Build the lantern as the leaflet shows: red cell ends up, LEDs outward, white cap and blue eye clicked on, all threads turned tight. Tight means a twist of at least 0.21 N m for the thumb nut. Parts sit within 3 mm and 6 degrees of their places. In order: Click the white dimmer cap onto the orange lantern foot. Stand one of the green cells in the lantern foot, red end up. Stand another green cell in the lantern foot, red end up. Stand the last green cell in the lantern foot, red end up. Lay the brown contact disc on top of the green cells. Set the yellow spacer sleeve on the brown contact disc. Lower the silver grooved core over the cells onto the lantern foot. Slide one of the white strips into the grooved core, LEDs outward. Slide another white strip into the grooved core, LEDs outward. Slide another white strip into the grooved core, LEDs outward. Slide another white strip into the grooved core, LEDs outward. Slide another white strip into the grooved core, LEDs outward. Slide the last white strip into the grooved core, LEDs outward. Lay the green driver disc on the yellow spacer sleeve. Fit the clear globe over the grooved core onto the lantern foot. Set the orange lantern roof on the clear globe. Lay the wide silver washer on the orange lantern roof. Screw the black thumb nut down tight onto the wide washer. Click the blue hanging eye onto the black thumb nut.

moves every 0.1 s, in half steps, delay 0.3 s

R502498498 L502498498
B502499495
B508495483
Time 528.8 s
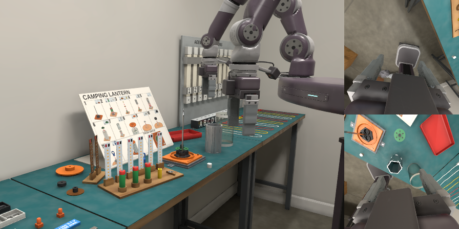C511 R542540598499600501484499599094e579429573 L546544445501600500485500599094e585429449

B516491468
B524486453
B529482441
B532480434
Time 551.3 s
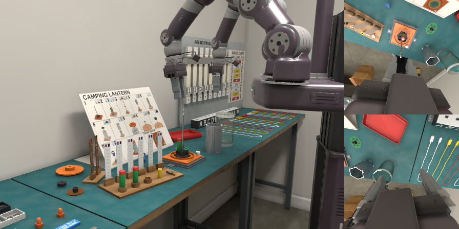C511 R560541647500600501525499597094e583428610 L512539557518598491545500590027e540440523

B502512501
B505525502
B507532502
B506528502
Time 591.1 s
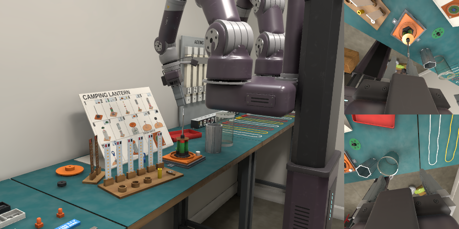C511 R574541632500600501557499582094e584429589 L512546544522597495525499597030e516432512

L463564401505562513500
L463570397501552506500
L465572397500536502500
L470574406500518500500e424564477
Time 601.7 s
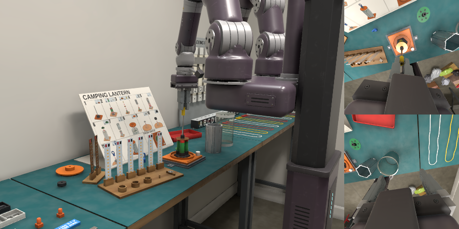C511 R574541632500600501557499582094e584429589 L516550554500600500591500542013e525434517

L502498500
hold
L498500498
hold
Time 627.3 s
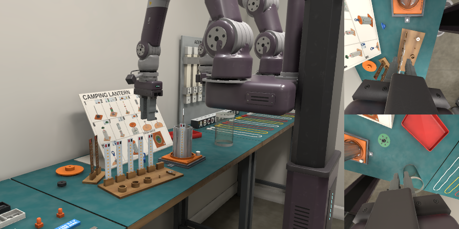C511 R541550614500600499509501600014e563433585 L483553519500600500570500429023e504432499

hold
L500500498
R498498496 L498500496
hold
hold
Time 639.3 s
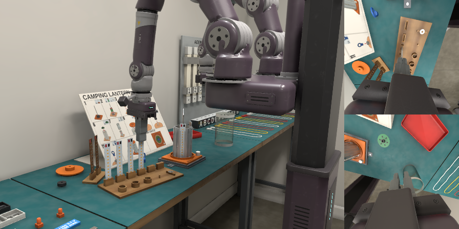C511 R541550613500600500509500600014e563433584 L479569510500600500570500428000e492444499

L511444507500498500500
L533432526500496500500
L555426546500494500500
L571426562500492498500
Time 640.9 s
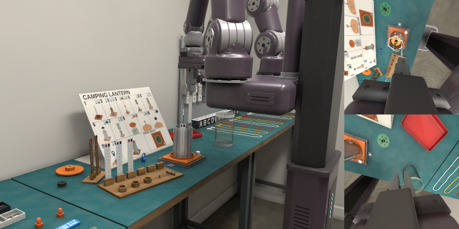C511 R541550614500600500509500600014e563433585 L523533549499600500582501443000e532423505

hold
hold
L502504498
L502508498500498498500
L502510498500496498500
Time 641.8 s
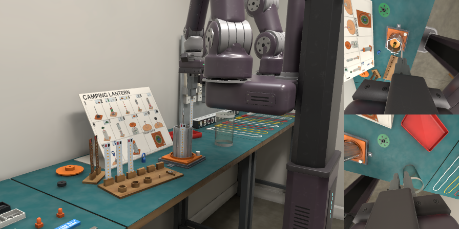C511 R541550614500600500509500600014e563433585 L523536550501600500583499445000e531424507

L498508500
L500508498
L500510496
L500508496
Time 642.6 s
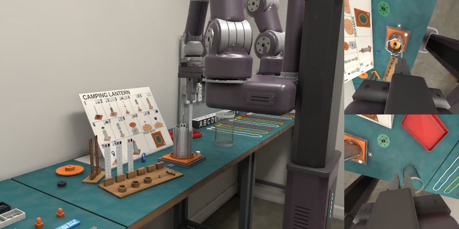C511 R541550614500600500509500600014e563433585 L522540550500600500583500444000e530426510

hold
L500514498
L500534498
L500558498
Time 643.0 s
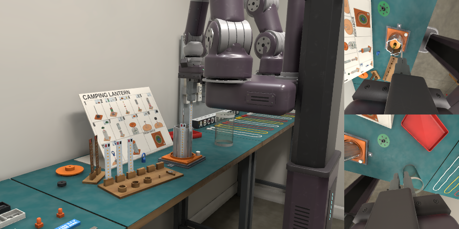C511 R541550614500600500509500600014e563433585 L523540550500600500583500444000e530426510

L500576498
L502582496
L502576496
L502556496
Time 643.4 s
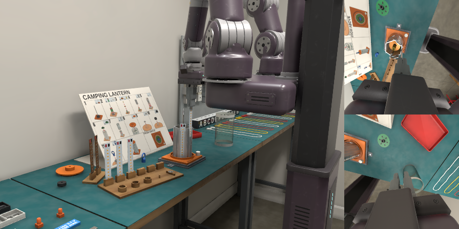C511 R541550614500600500509500600014e563433585 L522550550500600499583500444000e529434517

L500534496
L500514498
hold
hold
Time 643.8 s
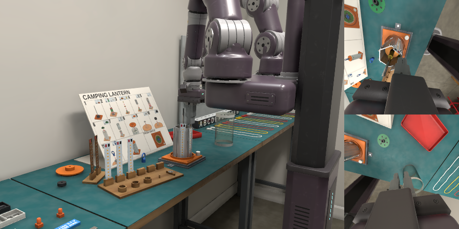C511 R541550614500600500509500600014e563433584 L523565550500600499583500444000e527443524

L500498498500500500522
hold
hold
hold
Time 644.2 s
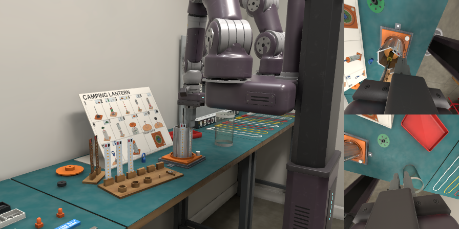C511 R541550614500600500509500600014e563433585 L523566550500600499583500444000e527444524

L502496496
L500482496
L499466492
L490458463502502500500
L480456427500504500500
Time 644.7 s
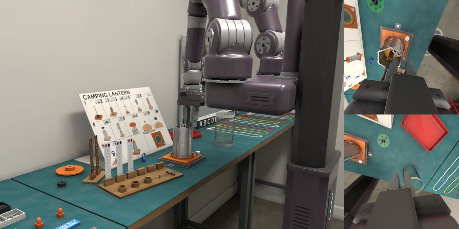C511 R541550614500600500509500600014e563433585 L523565550500600499583500444022e527442523

L469464400500506500500
L463474385500508500500
L450482386498510500500
L438486390498512500500
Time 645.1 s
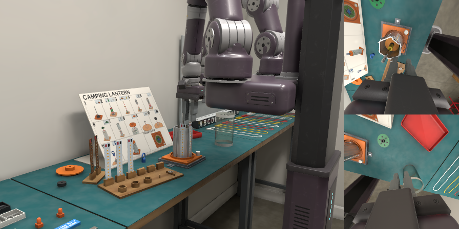C511 R541550614500600499509501600014e563433585 L519556540500600501582500443022e525433513

L420488404498512502500
L404488419498512502500
L390488437498510502500
L383492451498508502500
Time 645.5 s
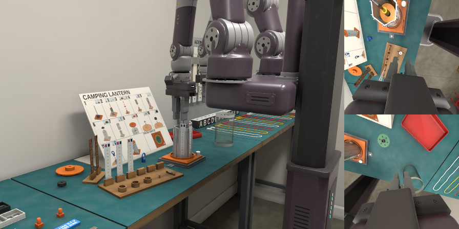C511 R541550613500600499509501600014e563433585 L507553517501600501577500437022e515428499

L387500463498508502500
L398506472498508502500
L428514482498504504500
L461520488498502504500
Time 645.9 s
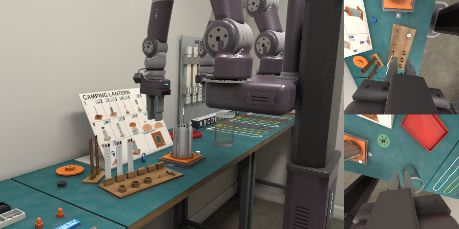C511 R541550613500600500509500600014e563433585 L484551506501600501573500431022e502429490

L485512492
L496504498
hold
hold
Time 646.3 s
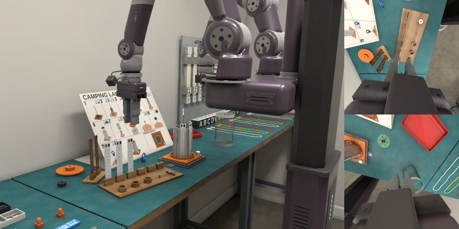C511 R541550613500600500509500600014e563433584 L471554502501600500570500429022e495433489

L502512498
L502530498
L502550498
L502560500500502500500
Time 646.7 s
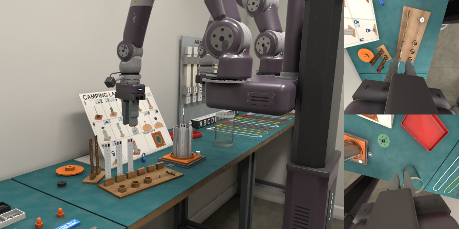C511 R541550613500600500509500600014e563433585 L470555503500600500570500429022e495434489

L502552500
L502536498
L502518498
hold
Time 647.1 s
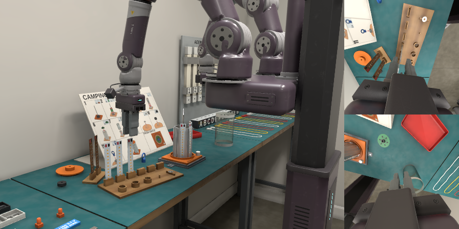C511 R541550613500600500509500600014e563433585 L471566503501600500570499428022e489443492

hold
hold
L502498498500500500478
hold
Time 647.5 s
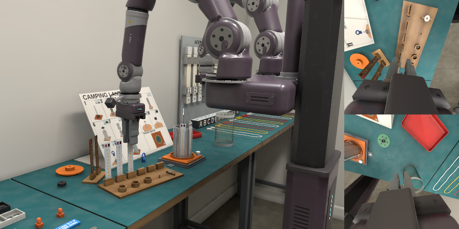C511 R541550613500600500509500600014e563433584 L471570503500600500570500428022e487445493

hold
hold
L500496500
L500484500
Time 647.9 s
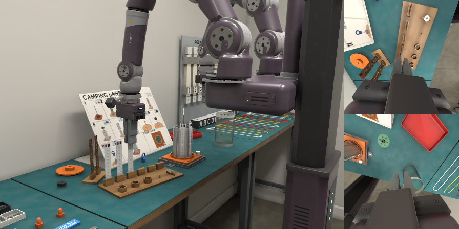C511 R541550613500600500509500600014e563433585 L471570503500600500570500428001e487445493

L500468498
L500456498
L502448500502498502500
L503442510500492500500
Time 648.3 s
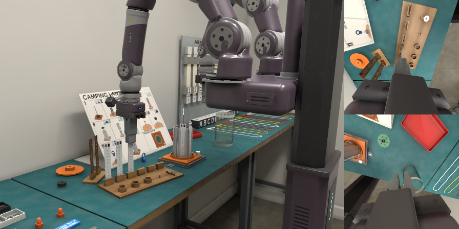C511 R541550613500600500509500600014e563433585 L471568503501600500570499428000e489442492

L507442525500482500500
L510446557500460500500
L512452586500442498500
L515460596500432498500
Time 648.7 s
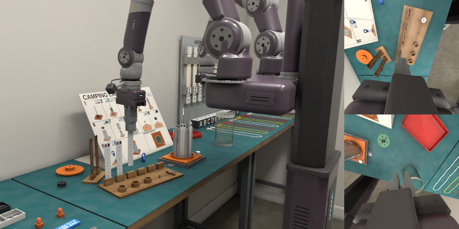C511 R541550613500600500509500600014e563433585 L471556504500600500573500432000e496433491

L518468595502426500500
L521472585502426500500
L525476577502426498500
L530478570502426498500
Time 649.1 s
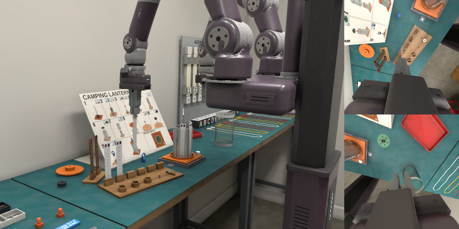C511 R541550614500600500509500600014e563433585 L474547522500600499595500469000e503430498

L537478565502424500500
L542478559502424500500
L548478556502424498500
L557478551502426498500
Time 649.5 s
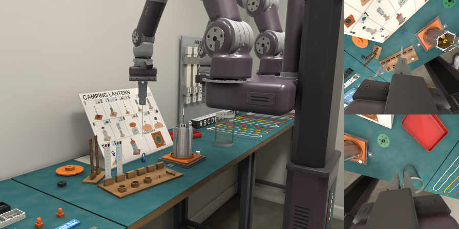C511 R541550613500600500509500600014e563433584 L479541538500600499597501524000e509430505

L563476547502426498500
L573476546502426500500
L584478544502428500500
L592482543502432498500
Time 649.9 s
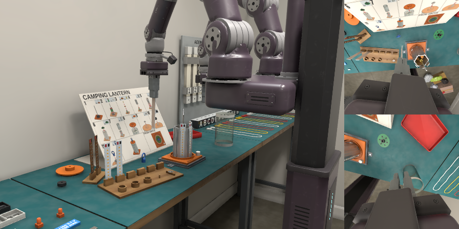C511 R541550614500600500509500600014e563433584 L491537550500600499569501572000e516429509

L590490538502442498500
L567504528502460498500
L540514517502474498500
L517512506
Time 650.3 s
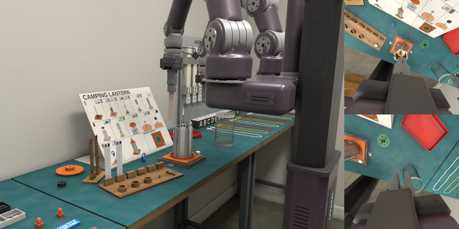C511 R541550614500600500509500600014e563433584 L509532560499600500524501597000e526427512

hold
L500498498500500498500
hold
hold
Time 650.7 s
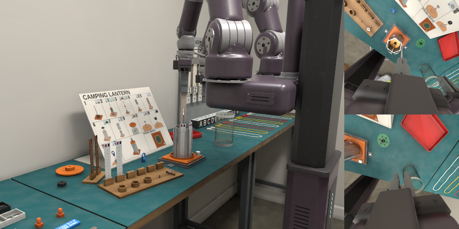C511 R541550614500600500509500600014e563433584 L516535563499600500508500600000e528429514

L502500496
L502504496500498500500
L502508496500494500500
L500510496
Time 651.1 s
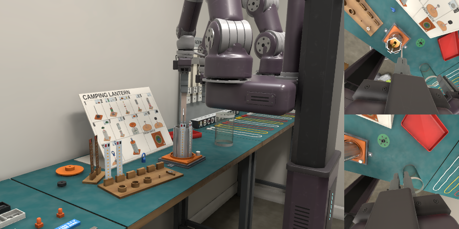C511 R541550614500600500509500600014e563433585 L517535564500600500508500600000e528429514

L500510496
L501508494
L501506492
L501506492
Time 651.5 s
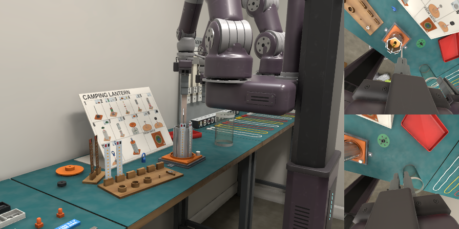C511 R541550614500600500509500600014e563433585 L517537563500600500505500600000e528430515

L501508494
L500508496
L500510498
L500508498
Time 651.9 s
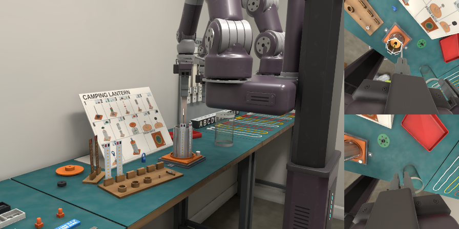C511 R541550614500600500509500600014e563433585 L517539562500600500505500600000e527431515

hold
hold
hold
hold
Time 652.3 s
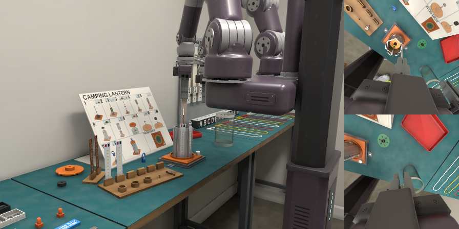C511 R541550614500600500509500600014e563433585 L517540563500600500505500600000e527432516

L500498496
hold
L501498494
hold
L500498496
hold
L500506498
L500522498
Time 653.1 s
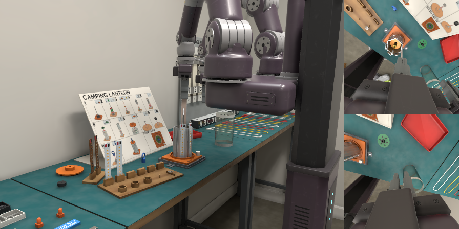C511 R541550614500600500509500600014e563433584 L517540562500600500505500600000e527431516

L500546496
L500570496
L500582498
L502580498500502500500
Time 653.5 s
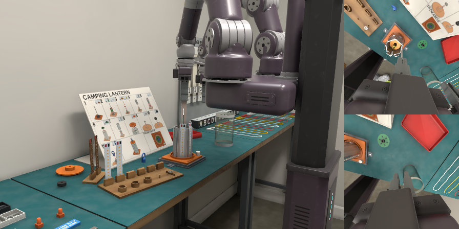C511 R541550614500600500509500600014e563433585 L517546562500600500505500600000e526435519

L502568496
L500546496
L500524496
hold
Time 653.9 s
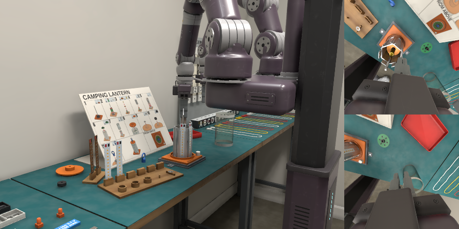C511 R541550614500600500509500600014e563433584 L517563562500600499506501600000e525446527

hold
hold
L500498498500500500514
hold
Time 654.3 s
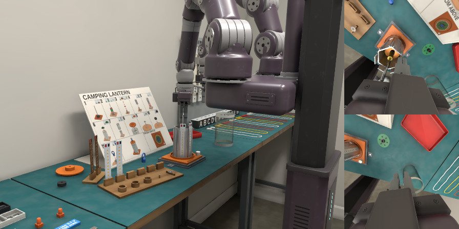C511 R541550614500600500509500600014e563433584 L517566562500600500506500600000e524448528

hold
hold
L500490496
L500474496
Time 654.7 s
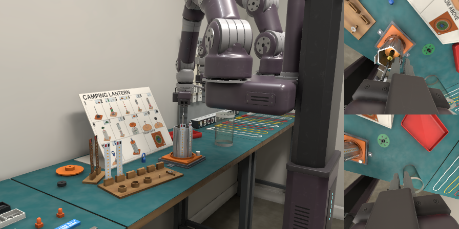C511 R541550614500600500509500600014e563433584 L517566562500600500506500600014e524448528

L500452498
L500430498
L493416487500496500500
L480414468500490500500
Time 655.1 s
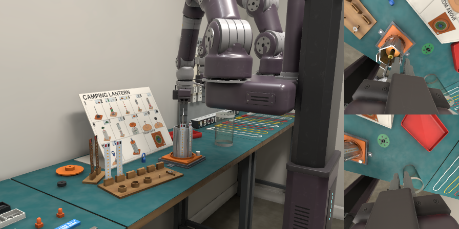C511 R541550614500600500509500600014e563433584 L516561562500600500506500600014e525444525

L460430443500482500500
L439458419498474500500
L426480403498468500500
L423496399498466500500
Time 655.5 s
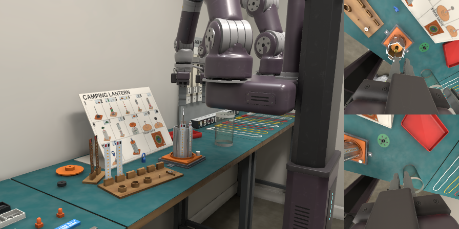C511 R541550614500600499509501600014e563433585 L512544556500600501499499600014e524431514

L423506397498462500500
L423512397498460502500e452492458
Re498498502 L423514397500460502500e450496462
L423516397498460502500
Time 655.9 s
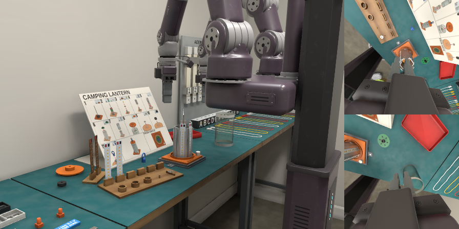C511 R541550614500600500509500600014e563433585 L495542536501600500474500596014e516426502

L425518397498462502500
L425520397498464502500
L427524401498468502500
L434528410498474502500
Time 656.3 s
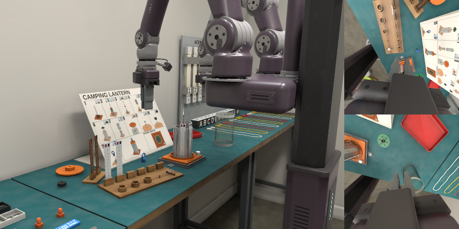C511 R541550614500600500509500600014e563433585 L479545515501600501447500585014e505427493

L450532430498480502500
L469532456498488502500
L486524478498494502500
L497510492
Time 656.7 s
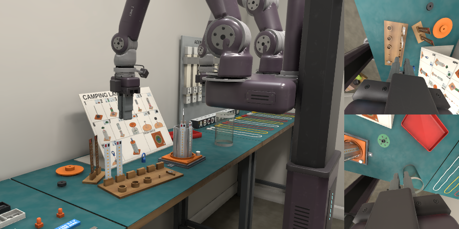C511 R541550613500600500509500600014e563433585 L465551497501600501431500573014e494431484

hold
hold
hold
hold
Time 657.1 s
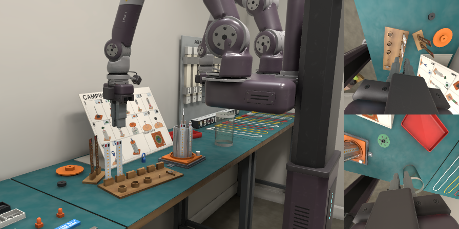C511 R541550613500600500509500600014e563433585 L462554494500600500429500571014e491434483

hold
L502500500
hold
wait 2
L502512500500500500508
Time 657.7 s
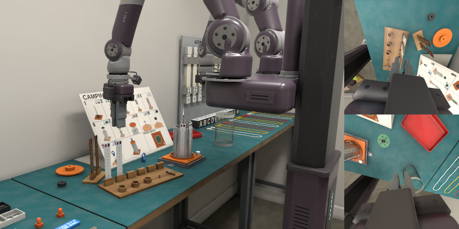C511 R541550613500600500509500600014e563433585 L463555495500600500429500571014e491434484

L504530500
L504548500
L504558500
L504554500502502500500
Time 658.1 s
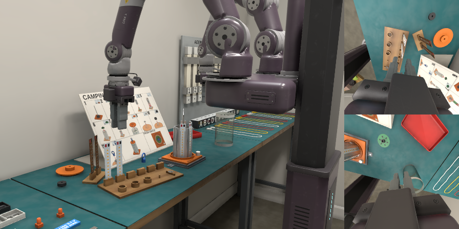C511 R541550613500600500509500600014e563433585 L463558495500600500429500571022e489436484

L502538500
L502518498500500502500
hold
hold
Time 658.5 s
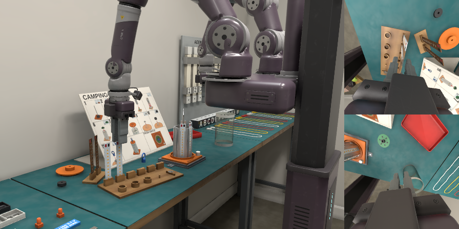C511 R541550613500600500509500600014e563433585 L463569495501600500430500571022e483445486

hold
L500498498500500500478
hold
hold
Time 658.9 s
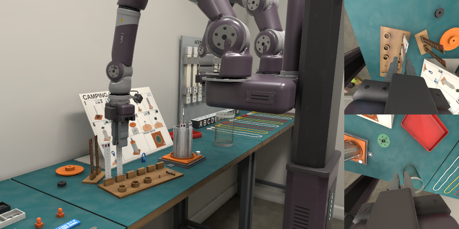C511 R541550613500600500509500600014e563433585 L463570495500600500430500571022e483446487

L502498500
L502496500
L502484500
L502468498
L502456498
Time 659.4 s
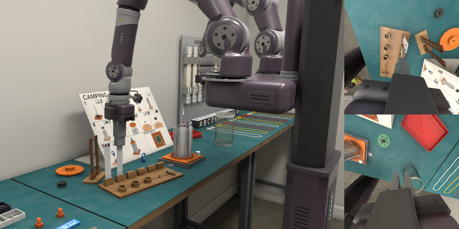C511 R541550613500600500509500600014e563433585 L463570495500600500430500571000e483445487

L502450500
L506446505500506500500
L513444513500514500500
L532444536500534500500
